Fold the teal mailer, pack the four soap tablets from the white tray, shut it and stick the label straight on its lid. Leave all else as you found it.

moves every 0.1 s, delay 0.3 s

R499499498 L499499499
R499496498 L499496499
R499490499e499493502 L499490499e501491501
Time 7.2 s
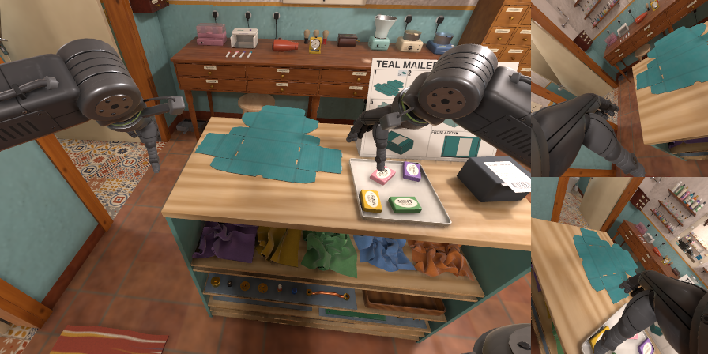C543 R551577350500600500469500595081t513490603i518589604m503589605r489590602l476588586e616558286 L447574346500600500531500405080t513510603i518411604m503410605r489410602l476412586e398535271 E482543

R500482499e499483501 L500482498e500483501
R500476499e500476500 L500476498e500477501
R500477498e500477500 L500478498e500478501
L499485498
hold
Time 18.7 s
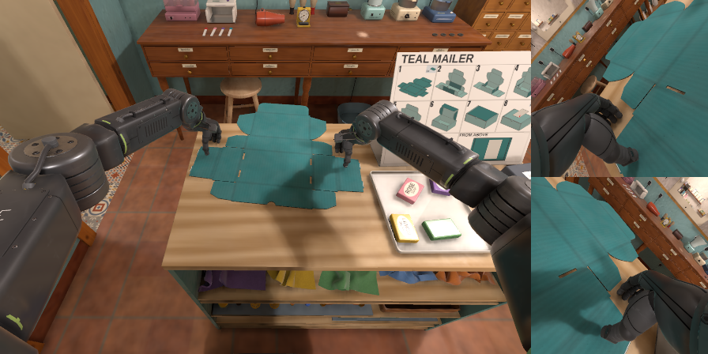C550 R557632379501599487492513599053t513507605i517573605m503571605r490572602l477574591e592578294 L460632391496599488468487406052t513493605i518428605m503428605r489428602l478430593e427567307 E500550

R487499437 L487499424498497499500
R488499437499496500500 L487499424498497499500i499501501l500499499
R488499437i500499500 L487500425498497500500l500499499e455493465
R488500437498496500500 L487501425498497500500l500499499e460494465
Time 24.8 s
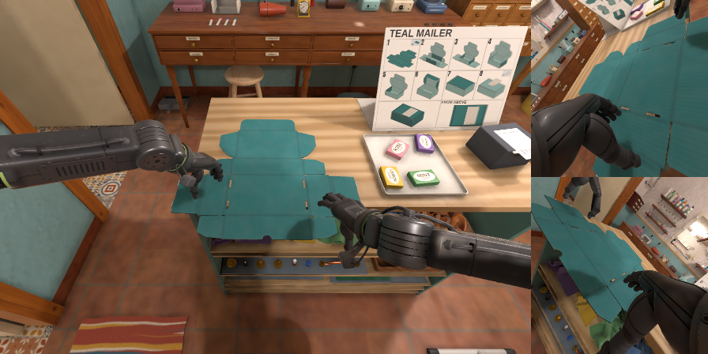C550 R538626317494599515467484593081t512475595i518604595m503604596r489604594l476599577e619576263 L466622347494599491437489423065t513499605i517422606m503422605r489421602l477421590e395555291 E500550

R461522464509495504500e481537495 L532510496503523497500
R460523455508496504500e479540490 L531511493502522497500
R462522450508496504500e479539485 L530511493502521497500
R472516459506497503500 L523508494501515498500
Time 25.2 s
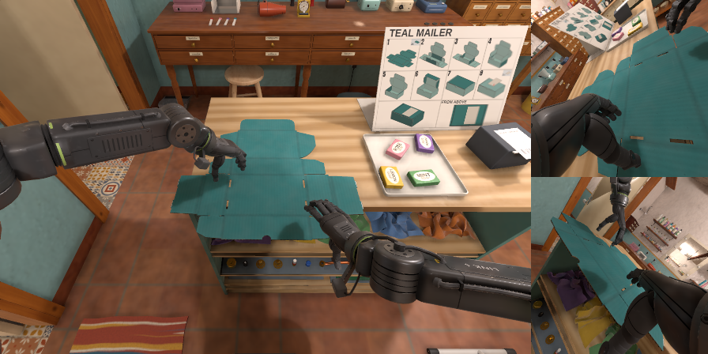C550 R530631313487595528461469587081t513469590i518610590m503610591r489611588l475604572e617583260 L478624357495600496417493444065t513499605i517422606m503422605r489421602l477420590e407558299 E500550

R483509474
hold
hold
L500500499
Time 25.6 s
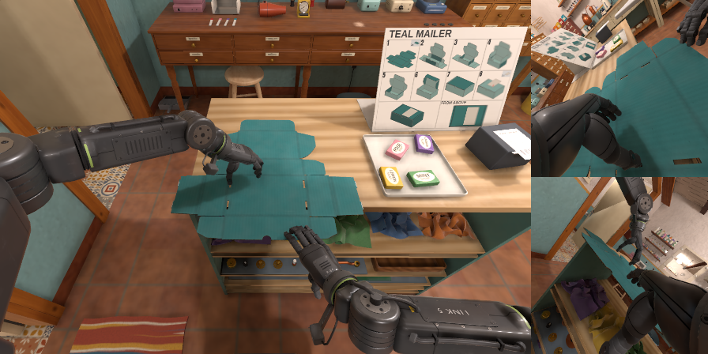C550 R519638300483592535459461582081t513469589i518610590m503610591r489611588l474604571e611596257 L487628356497600498407496464065t513499605i517422606m503422605r489421602l477420590e413563302 E500550

hold
hold
R500499499
R497509495 L499504499
R493525488 L499512499
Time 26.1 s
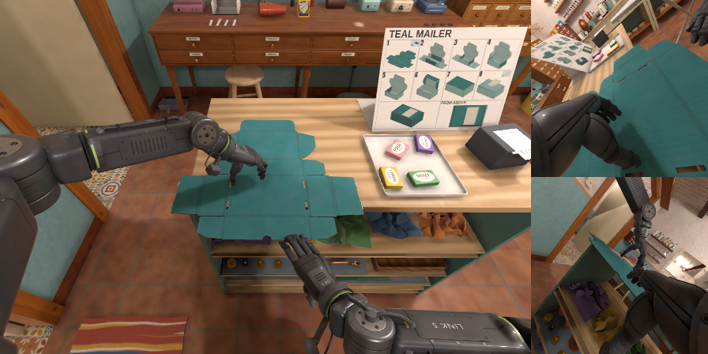C550 R517639298482591536458459581081t513469589i518610590m503610591r489611588l474604571e610598255 L489628355497600499406497467065t513499605i517422606m503422605r489421602l477420590e414564303 E500550

R490538487 L499518499
R493543492 L500518499
R496535501e490511500 L500513499
R498523511 L500509498
R500512519
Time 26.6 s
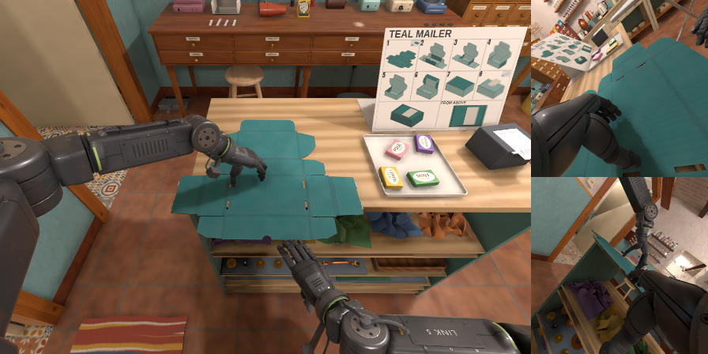C550 R516643296482591536458459581081t513469589i518610590m503610591r489611588l474605571e608601254 L488630355497600499406497467065t513499605i517422606m503422605r489421602l477420590e414565302 E500550

R500504526
R501500524 Lm500498501
R500498516
Li501500499
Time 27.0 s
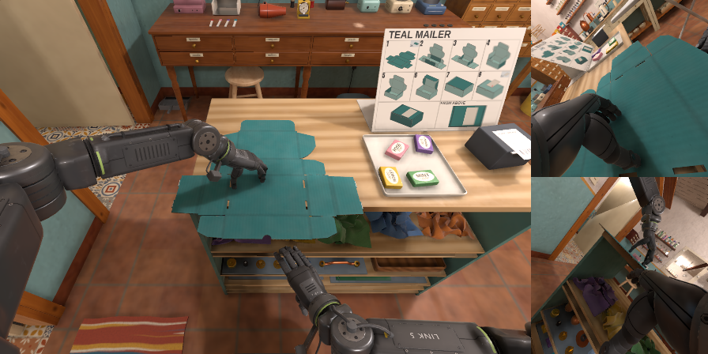C550 R515653297482591537458459581081t513469589i518610590m503610591r489611588l474605571e606604255 L489632356499600500406499467064t513499605i517422606m503423605r489421602l477420590e415567303 E500550

hold
Lm500497502
R500500501
Rm500501500 Li501500501
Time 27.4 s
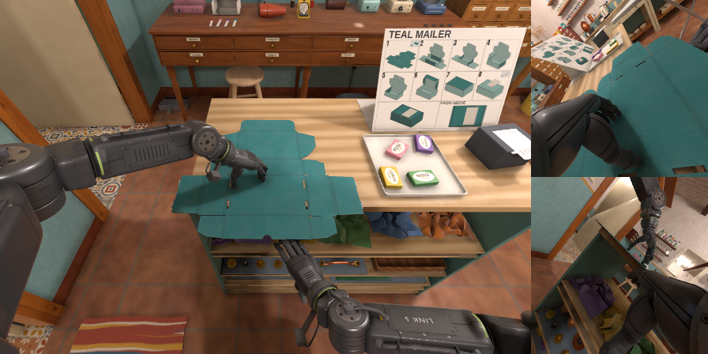C550 R515654304482591536458459581081t513469589i518610590m503610591r489611588l474605571e605603258 L489632356499600500406499467064t513499605i517422605m503423604r489421602l477420590e415567303 E500550

R496494500500501500500 Lm500496503
R489482499500503500500
R486474499 Lm500495502
R489472498500503500500
R493473499e498498509 Lm500494502
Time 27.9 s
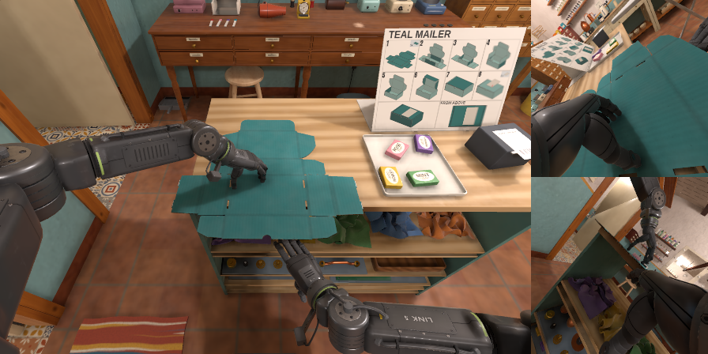C550 R515653304482591537458459581081t513469589i518610590m504611591r489611588l474605571e605603258 L489632356499600500406499466064t513500605i518422605m503423605r489421602l477420590e414567303 E500550

R497474501m500502498 L499509498i499500500
R499472506499500500500 Lm500493502
R500469512497500499500
R501466519494500497500m500503498
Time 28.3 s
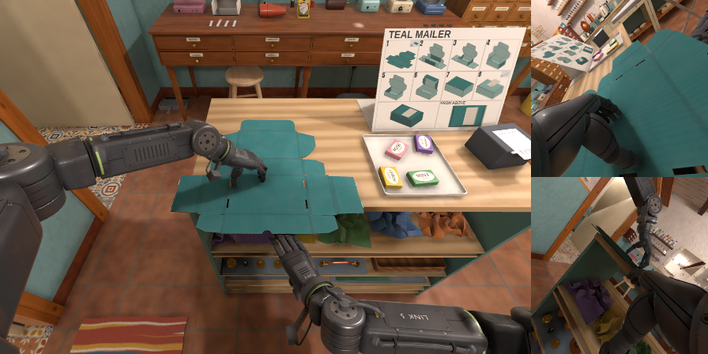C550 R511646304483591537461459583081t513469589i518610590m503609592r489610588l474605571e603604259 L489632356499600500406499466064t513499605i518422605m503423605r489421602l477420590e415567303 E500550

R501463526489500494500m499503498r500502498 Lm501492501
R501464532484499492500m499503498l499502498
R501468537480499490500m499500500e489471550
R501474537477499489500m500499501l499503496 Lt500501499m501492501
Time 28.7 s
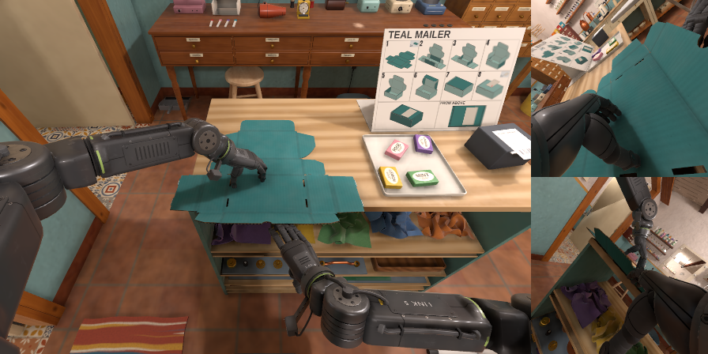C550 R511638306484592534461462584081t513469589i518610590m504610591r490610588l475603573e603602264 L489632357498600500406498466064t513499605i517422605m503423606r489421602l477420590e415567303 E500550

R500481535476499489500r499505497l499504494e483469548 Lm501492501
R500488532476499489500l499504494e482467544
R500493528477500489500r498509495l500501499e481466541
R500497522481500491500r498509494e483469534 Lm502495501
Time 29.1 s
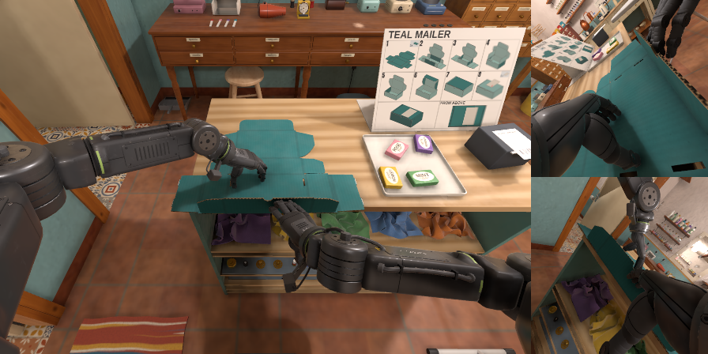C550 R512629315492598517458482589081t513469589i518610590m503612590r491606590l474604572e601595277 L489632357498600500406499466065t513499605i517421605m503422605r489421602l477420590e415567303 E500550

R500500516487500493500e489476524 Lt500500501
R501501511492500496500r497506495e493482516 Lm503496502
R501504509494500497500e495486511 L501508498498501503500i501500500
Rr496508494e497489508 Lt500499500m503497502
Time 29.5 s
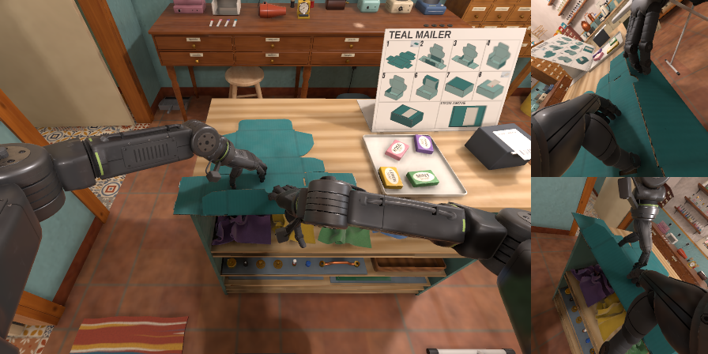C550 R512626323503600493457508590081t513469589i518610590m503611591r491610588l474606568e595585289 L489632357499600501406499466067t513500604i517422605m502420605r489421602l477420590e414567303 E500550

Rr495509494 Lm504498502
Rr495510493
Rr494511493 Lm504499502
Rm500502499r494512492
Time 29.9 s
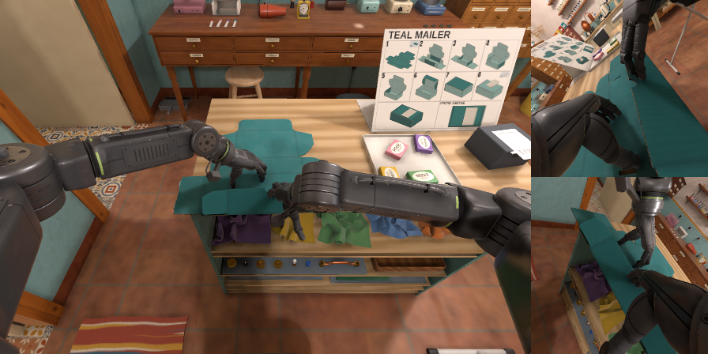C550 R512626325507599487457515589081t513469589i518610590m504610591r492608589l474606569e594580294 L488632357499600501406499466067t513500605i518422605m502419605r489421602l477420590e415567304 E500550

Rr493512492 Lm504499502
Rm500503499r492513491 Lm504500502
R501502502498501500500
R502496497500501501500r492514490e503490502 Lm505500502
R502492491503501502500r493512490e507484502 L501509497m505501502
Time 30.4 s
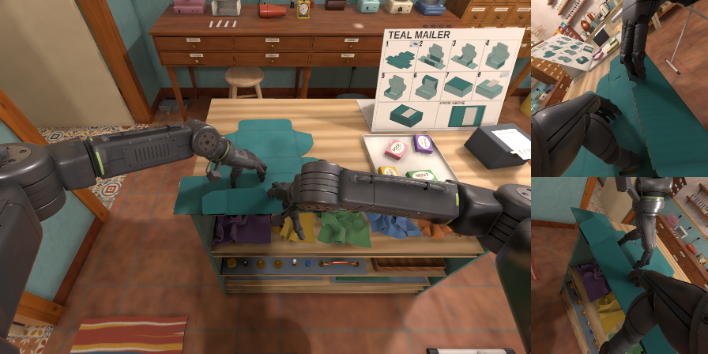C550 R512626325507599487457515589081t513469589i518610590m504610591r492608589l474606569e594579295 L488632357499600501406499466066t513499605i518422605m502420605r489421602l477420590e415567304 E500550

R502493486507500504500m500499500r494509492e511483499
R501497481510500505500r497503497e512491495
R501499478512500506500r503495504e513499491 Lm503501502
R501504474514500507500r505492507
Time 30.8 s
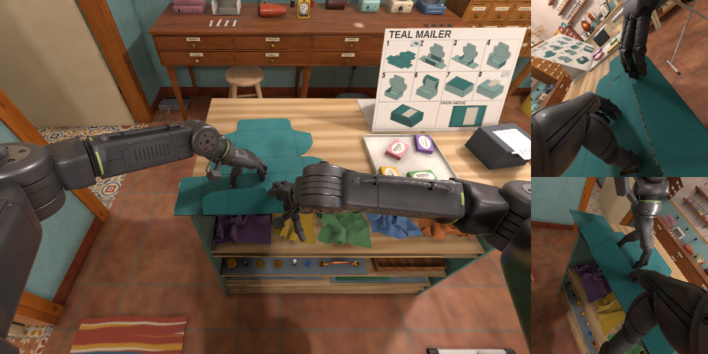C550 R512625323506599489458512590081t513469589i518610590m504612590r485620581l474606569e595578294 L489632357499600501406499466065t513499605i518422605m504420605r489421602l477420590e415567303 E500550

R501510469517500509500r505491507
R500515466518500510500m499501500r504492506 Lm503501502
R499519467517500509500r504491507 Lm502502502
R499518474512500507500m498503499r504491507
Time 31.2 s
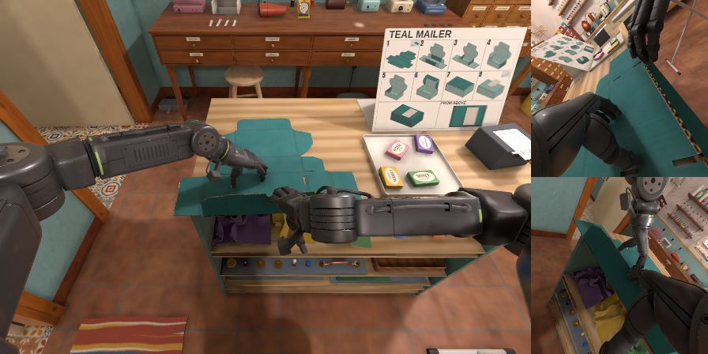C550 R512624317499600503457497590081t513469589i518610590m504609591r486618582l474606569e598576291 L489632357499600501406500466065t513499605i518422605m504421605r489421602l477420590e414567302 E500550

Rm498505498r504490507
Rm498506497r504490507
Rm498507496r504490507
Rm498508495r504489507
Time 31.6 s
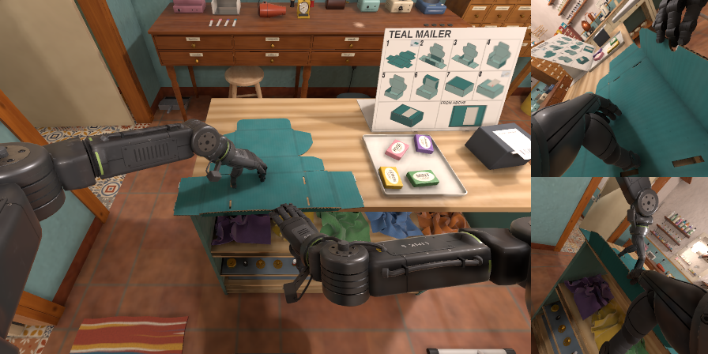C550 R512629309490597521459477588081t513469589i518610590m504607593r488615585l474606569e602585284 L489632357499600501406499466065t513499605i518422605m503421605r489421602l477420590e414567303 E500550

Rm497509495
Rm497510494r505488508 Lm503502501
R499498503m497511493r505487508
R500493510
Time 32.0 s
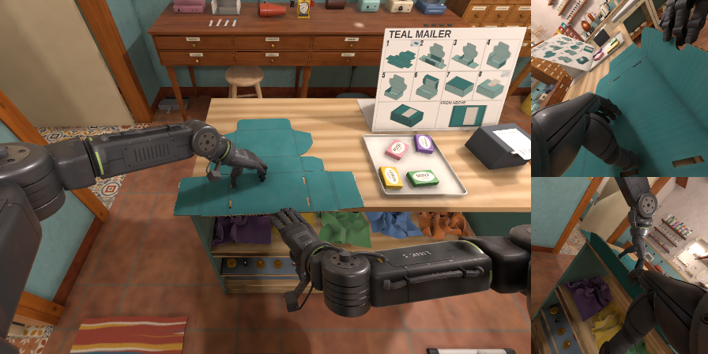C550 R512630308489597522459475588081t513469589i518610590m504606594r488614585l474606569e602587282 L489632357499600501406499466065t513499605i518422605m503421605r489421602l477420590e414567303 E500550

R500487515m497512492r505486509 Lm503503502
R500483518m497513491 Li499500500
R500484515500500500500m496514491r506486509
Rm496515490
Rm497510492r503490505
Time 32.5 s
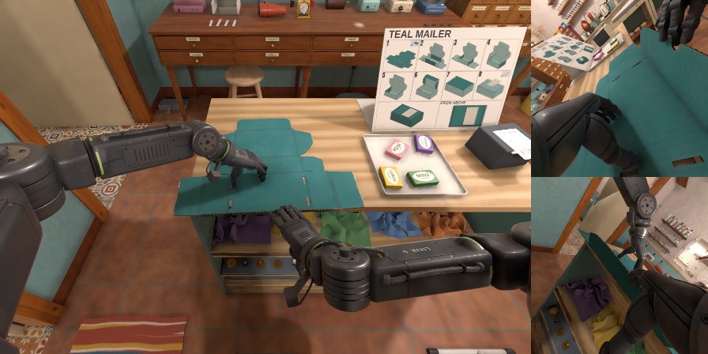C550 R512629309489597522459476588081t513469589i518610590m504606594r488614586l474606569e602585283 L489632357499600501406499466065t513499605i518422605m503421605r489421602l477420590e414567303 E500550

Rm501496503r501496502 Li500501500
Rm503492506r499498501
Rm503492506r498501500
Rr497504498 Lm503504503
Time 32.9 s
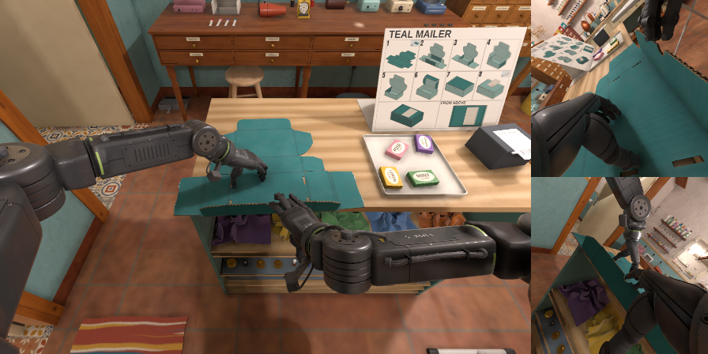C550 R512624313489597522459475588081t513469589i518610590m501620584r494602593l474606569e602583284 L489632357499600501406499466065t513499605i517422605m503421605r489421602l477420590e414567303 E500550

Rt500505504i500495504m500493505r496497503l501496505
R500500500m500494505r497498503
Ri500495504m500495504l501496505
Rt500502503i500496504m500495504r498496503l501496504
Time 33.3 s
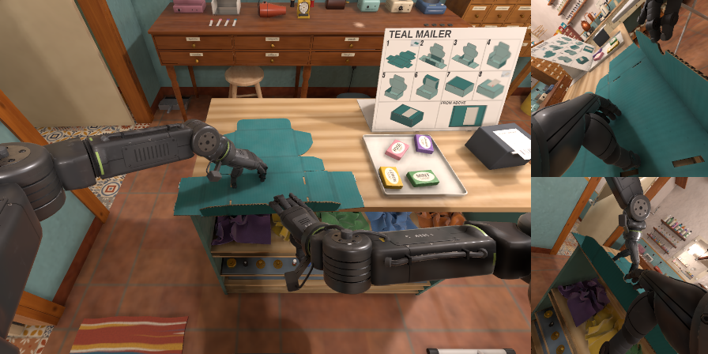C550 R512624314489597522459475588081t513469589i518610590m504612590r493602593l474606569e602583284 L489632357499600501406499466065t513499605i517422605m503421605r489421602l477420590e414567303 E500550

Rt500502502i500496503m500495504r498494504l501496504
Rt500502502i500494504m500494504l501496504
Rt500503502i500493504m500493504r498494504l501496503
Rt500504502m500493504r498493504l500496504 Lm503504501
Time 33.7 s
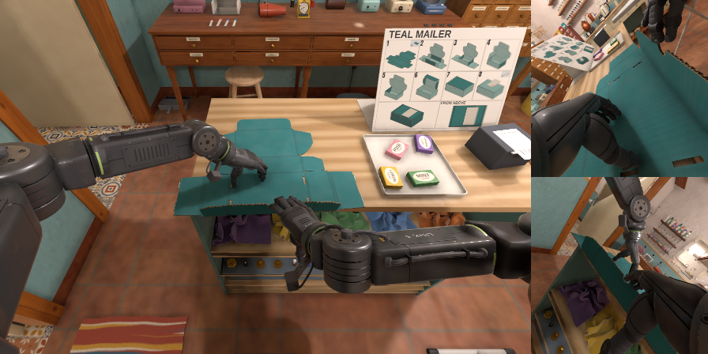C550 R512624314489597523459475588081t513474594i518604595m503606595r491602595l475601575e602583284 L489632357499600501406500466065t513499605i517422605m503421606r489421602l477420590e414567303 E500550

Rt500504502i500495503m500493504r498493504l500496504
Rt500504502i500496502m500493504r498492504l500495504
Rt500503503i500496503m500493504r498491504
Rt500503502i500496503m500492504r498491503l500494504 Lm503505502
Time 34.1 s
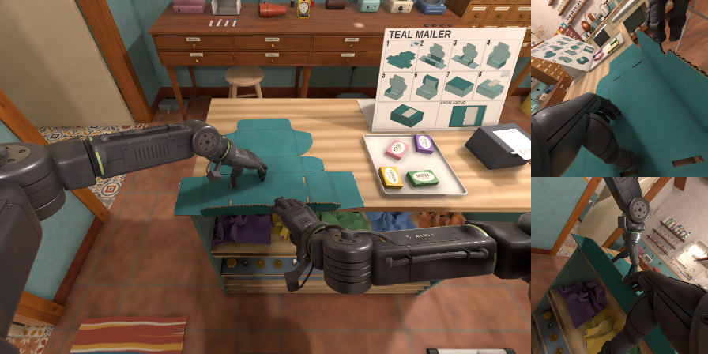C550 R512623314489597523458474587081t513477596i518596600m503603598r491599598l476595580e603583284 L489632357499600501406500466065t513499605i517422605m503421606r489421602l477420590e415567303 E500550

Rt500503502i500495503r498491503l500495503
Rt500503501i500493502m499492503
Rt500504502i500494502m499493504l500497502
Rt500506503i500496500l500499500
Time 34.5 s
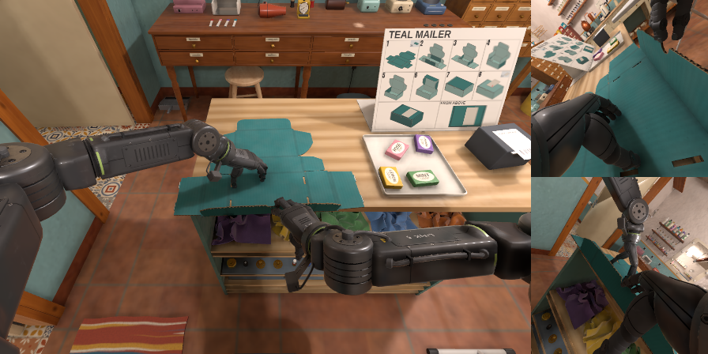C550 R512623314489596524458473587081t513482600i518592603m504601600r491596600l477588585e603583284 L489632357499600501406499466065t513499605i517422605m503421605r489421602l477420590e415567303 E500550

Ri500499499m499493503l500498501 Lm503506502
Rt500506502i500500499m499492503l500495502
Rt500505502i500502499r499499500l500495502
Ri500503498l500495502
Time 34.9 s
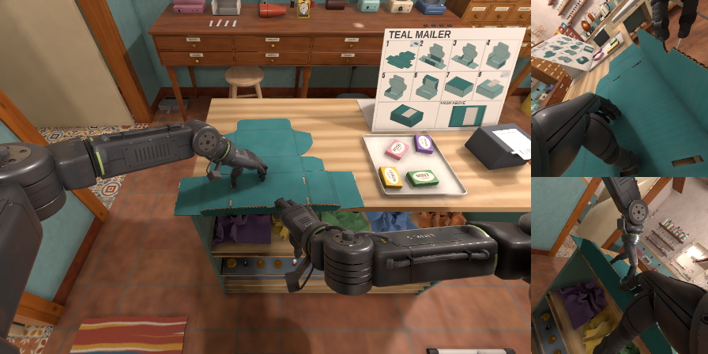C550 R512623314489596525458473587081t512486601i518583606m504599601r491593601l476584588e603583285 L489632357499600501406499466065t513499605i517422605m503421605r489421602l477420590e415567303 E500550

Ri500504498l500495501 Lm503506502
Rt500505500i500508498r499500500l500495500
Rt500505500l500497500 Lm503506502
Rt500505500l499500499
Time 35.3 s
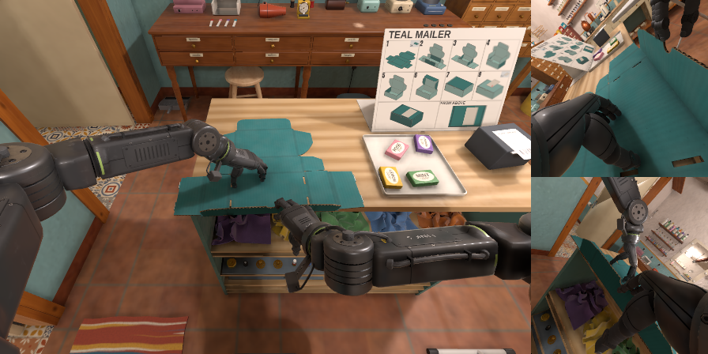C550 R512623314488596525458473587081t513493604i517579607m505598601r490593601l477575592e603583285 L489632357499600501406499466065t513499605i517422605m503421605r489421602l477420590e415567303 E500550

Rt500504500m498497501l499502498
Rt500505500l499503498
Rt500504500m498497501
Rt500504500m499497501r500499500l500498499 Lm503506502
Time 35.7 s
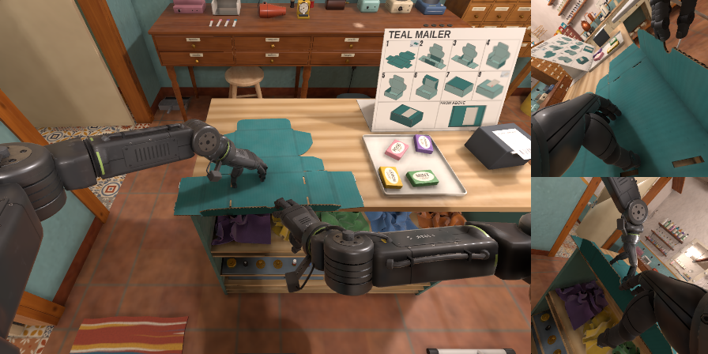C550 R512623314488596525458473587081t513498605i517586605m505598601r489593601l478568593e603583285 L489632357499600501406499466065t513499605i517422605m503421605r489421602l477420590e415567303 E500550

Rt500506500l500495500
Rt500508500m499497501r500499500l500494500
Rt500511500r500499500l500494500
Rt500513500m499497501r500499500l500495500
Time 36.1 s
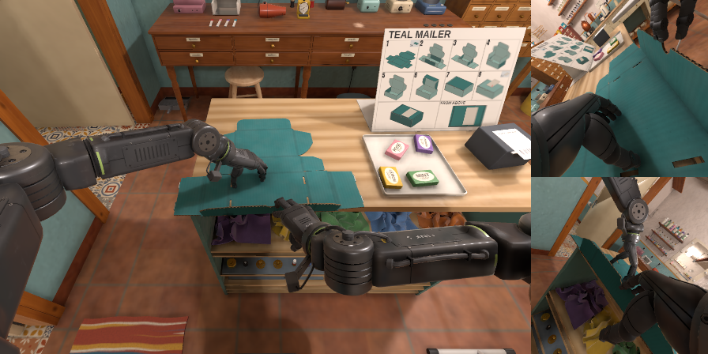C550 R512623314489596525459473587077t513504605i517587605m505601600r489595599l477569592e603583284 L489632357499600501406499466065t513499605i517422605m503422605r489421602l477420590e415567303 E500550

Rt500513500m499497501r501500500l500495500
Rt500512500m499498501l500495500 Lm504506501
Rt500509500l500495500
Rt500507500m499498501r500499500l500495500
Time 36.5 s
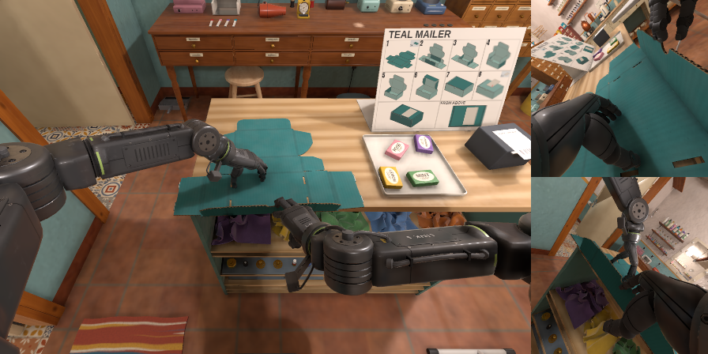C550 R512623314489596524459473587066t513516605i517587605m505602599r489597598l477562592e603583284 L489632357499600501406499466065t513499605i517422605m503422605r489421602l477420590e415567303 E500550

Rt500505500l500495500 Lm503506502
Rt500505500r500499500l500495500 Li500499500
Rm499497501r500499500l500495500
Rt500504500r501500500l500495500
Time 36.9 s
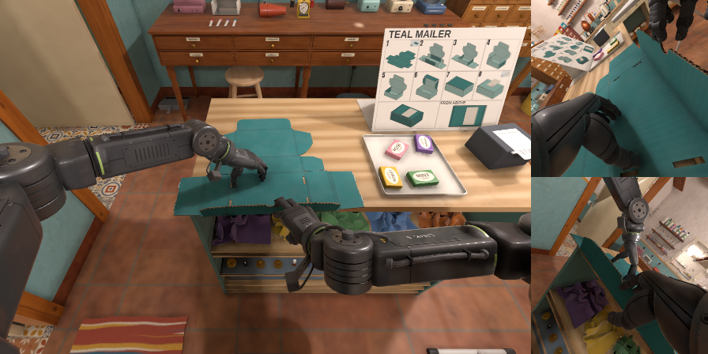C550 R512623314489596524459474587054t513528605i517587605m505603598r490598598l477555592e602583284 L489632357499600501406499466064t513499605i517422605m504422605r489421602l477420590e414567303 E500550

Rt500505500m499498501r500501500l500495500
Rt500505498i500497501m499496501r500501500l497517502 Lm502505502
Rt502520491i500487503m499490504r500497501l500539495
Rt505532479i500478503m499485505r500494502
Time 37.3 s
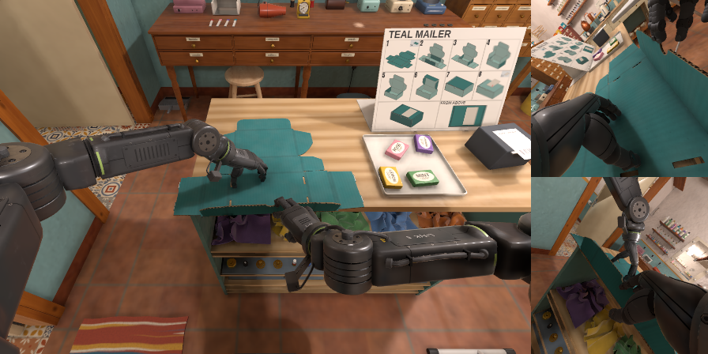C550 R512623314489597524459474587050t513533605i517587605m505604597r489599597l476549592e602583284 L489632357499600501406499466064t513499605i517422605m504422605r489421602l477420590e414567303 E500550

Rt506534472i499473501m499481506r500493503
Rt504520482i499481498 Lm501505502
Rt502508493r500497501
Rt502508493i499487499r500497501
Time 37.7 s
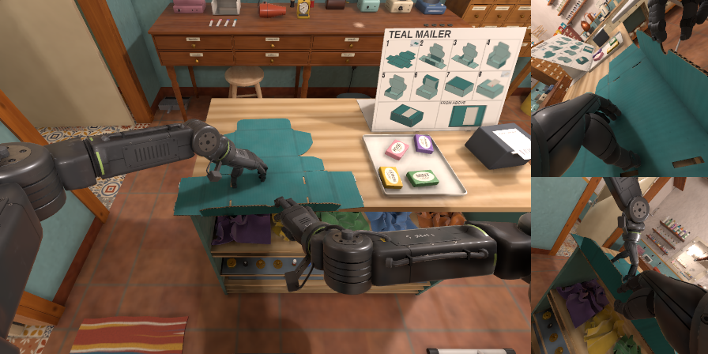C550 R512623314489597524459474587021t515554596i517574608m505602598r490597598l475581589e602583284 L489632357499600501406499466065t513499605i517422605m504422605r489421602l477420590e415567303 E500550

Rt502511492i500480494m497484506r500497501l500497502 Lm502505502
Rt503511492i500479493m497484505r500487503l500492504
Rt502511491i500477491m497484502l500488505
Rt500509492i499478493r500490502l500490503
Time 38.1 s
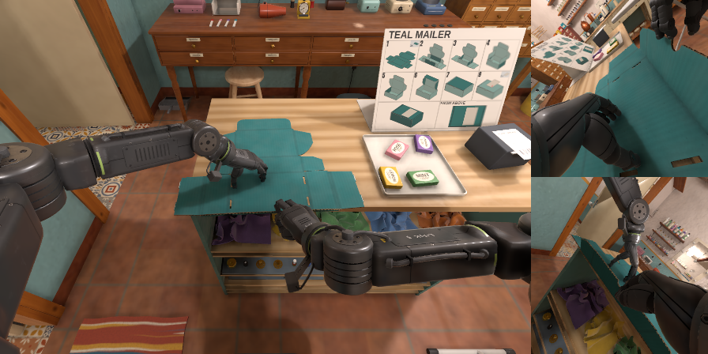C550 R512623314489596524458474587003t519562590i517566607m507588601r490591600l476586587e603583285 L489632357499600501406499466065t513499605i517422605m503422605r489421602l477420590e415567303 E500550

Rt498508493i499482495r500494500
Rt496505496i500494499m499499501r500495500l500497500
Rt497502498i500498500m499499501r500495499l500498500
Rr500494499 Lm501504502
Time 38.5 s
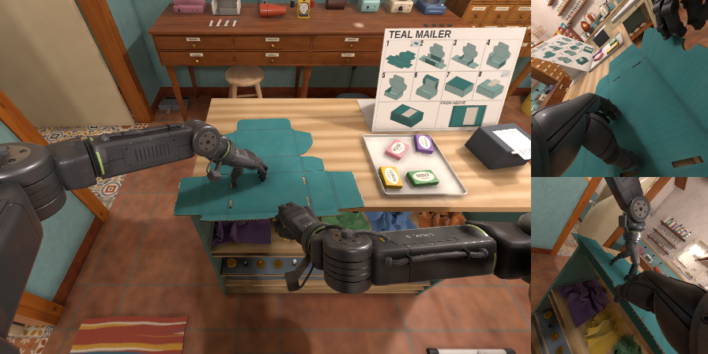C550 R512624314489597523458475587000t528566588i517549601m505568604r490579603l477574592e602583284 L489632357499600501406499466064t513499605i517422605m504422605r489421602l477420590e415567303 E500550

Rt497502498i500497499r500494499l500499500 Lm501503502
Rt496501500i500499500r500494500l500499500
Rt495499502i500501501m500502501r500494500
Rt495500500i500501500m500502500r500494500
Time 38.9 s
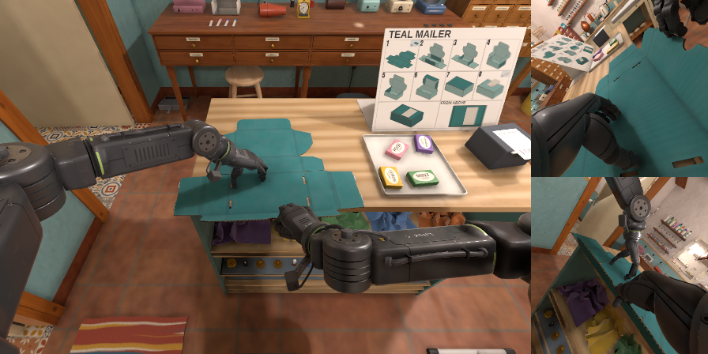C550 R512624314489597522459475588000t527567587i517545601m504566604r490572602l477571592e602583284 L489632357499600501406499466064t513499605i517422605m504423605r489421602l477420590e415567303 E500550

Rt495500500i501501500m500503500
Rt494497502i501504501m500505500
Rt493493505i501507502m500506501r500499500 Lm501502502
Rt491490507i501509502m500508501r500501500l501500500
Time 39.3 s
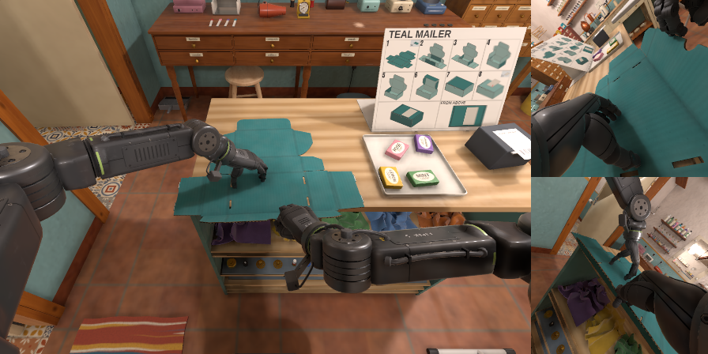C550 R512624314489597522459475588000t525566589i516545601m504565604r490568602l477570592e602583284 L489632357499600501406499466064t513499605i517422605m504422605r489421602l477420590e414567303 E500550

Rt489486510i501511503m500509501
Rt487482512i501513503m500510501
Rt487479513i501514503m500510501r500499500
Rt488480512r500499500
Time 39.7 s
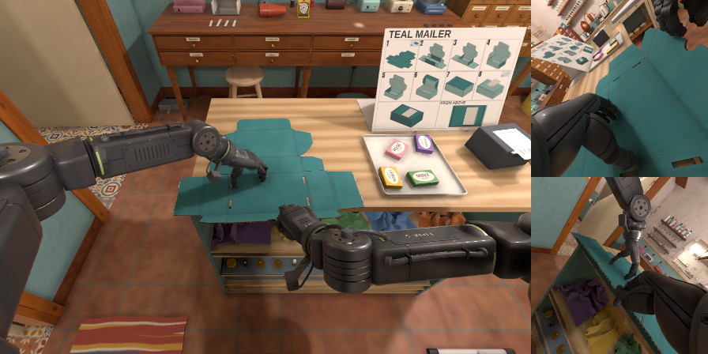C550 R512624314489597522459475588000t526565589i516547601m504567604r490567602l476570592e602583284 L489632357499600501406499466064t513499605i517422605m503422605r489421602l477420590e414567303 E500550

hold
Rr500499500 Lm501501501
Rt495496502
hold
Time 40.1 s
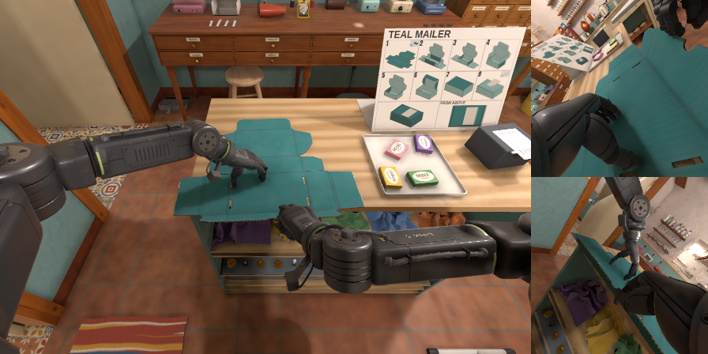C550 R512624314489597522459475588000t524557595i516555604m504570604r489569602l477570592e602583285 L489632357499600501406499466064t513499605i517422605m503422605r489421602l477420590e414567303 E500550

hold
Li500501500
Lm502501502
hold
Li501501500
Lm502501503
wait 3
Li499500500
hold
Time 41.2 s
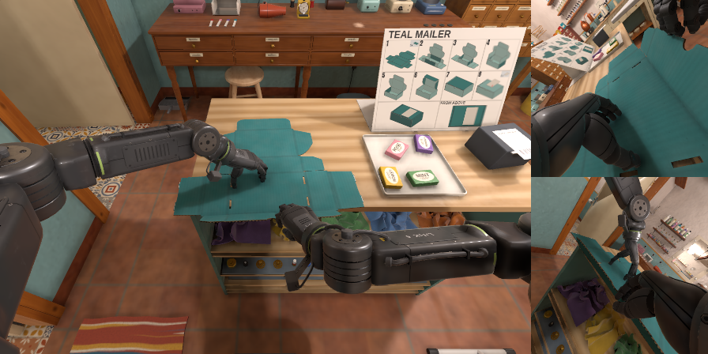C550 R512624314489597522459475588008t514545602i517562605m504570604r489569602l477570592e602583285 L489632357499600501406499466064t513499605i518422605m503422605r489421602l477420590e414567303 E500550

hold
hold
hold
hold
Lm501500502
hold
hold
hold
hold
hold
hold
Lm502500502
hold
hold
hold
hold
Lm502499502
hold
hold
hold
hold
hold
hold
Lm501499501
hold
hold
hold
hold
Li501500500m502500502
hold
hold
Lm501500503
hold
hold
hold
hold
hold
hold
hold
hold
Lm502499502
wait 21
Lm501498501
hold
hold
Li499500500
Rm500508501
Lm502499502
hold
Lm502499503
hold
hold
hold
hold
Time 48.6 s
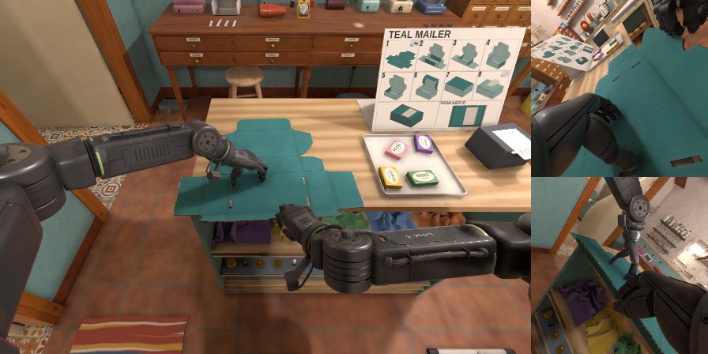C550 R512624314489597522459475588008t514545602i517562605m504570604r489569602l477570592e602583285 L489632357499600501406499466065t513499605i517422605m503421605r489421602l477420590e414567303 E500550

hold
hold
hold
hold
hold
hold
hold
hold
hold
Lm501499502
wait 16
Lm502499501
hold
hold
hold
hold
Li501500500m502499502
hold
hold
Lm501500503
Li500500501
hold
hold
hold
Li500500499
hold
hold
hold
Lm502499502
hold
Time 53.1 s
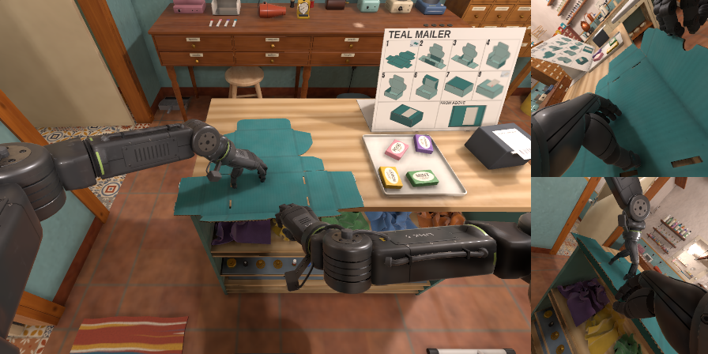C550 R512624314489597522459475588008t514545602i517562605m504570604r489569602l477570592e602583285 L489632357499600501406499466065t513499605i518422605m503422605r489421602l477420590e414567303 E500550

Re499493505
Re498483512
Re495472519
Re493465523
Re490462524
R497500502499502499500t500496501m500506502r500498500l500499500e486470523
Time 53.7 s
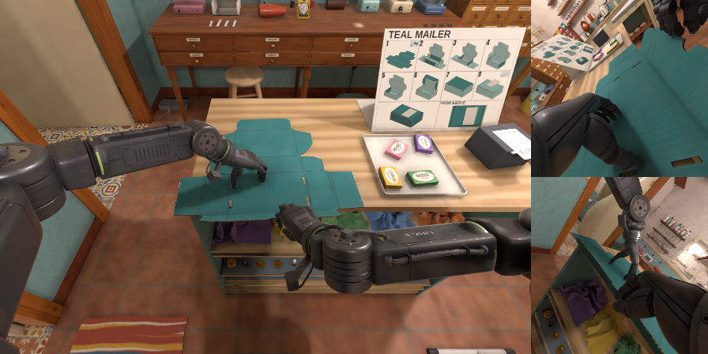C550 R512624314489597523459475588008t514545602i517562605m504570604r489569602l477570592e602581286 L489632357499600501406499466065t513499605i518422605m503422605r489421602l477420590e414567303 E500550

R493497502500505500500t499485503i500500501m500499502r500496500l500497500e481481521
R479494495498506502500t499475502m500493501r500494500l500495500e457462538
R480493495499509502500t499477501m500493500r500494500e428420551 Le505502502
R485492497500511500500m500494500e396383551 Lm501499502
